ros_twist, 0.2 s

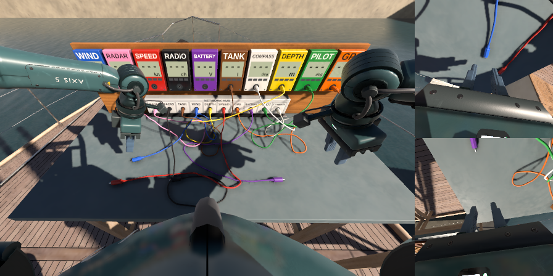R 344 -319 144, 2 -34 -94, 100 5 0, 31. L 429 246 84, -11 34 -93, -94 -33 -1, 31. Base. Head 0 46. Camera 110 0 441, 70 0 -72, 0 -100 0

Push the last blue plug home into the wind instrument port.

right_twist: {linear: {x: 0.000, y: 0.000, z: 0.000}, angular: {x: 0.00, y: 0.00, z: 0.00}}
right_gripper: {position: 0.031}
left_twist: {linear: {x: -0.005, y: 0.002, z: -0.014}, angular: {x: 0.04, y: 0.02, z: 0.06}}
left_gripper: {position: 0.031}
cmd_vel: {linear: {x: 0.000, y: 0.000}, angular: {z: 0.00}}
head: {pan: 0.00, tilt: 0.00}
